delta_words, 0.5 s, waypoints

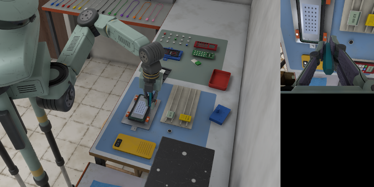R 35 805 798, 0 100 -1, 97 0 -23, 12. Base. Camera 926, -1 69 73, 100 1 0

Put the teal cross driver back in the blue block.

R right 91 up 1 away 12 cw 60 close 12 B500500500
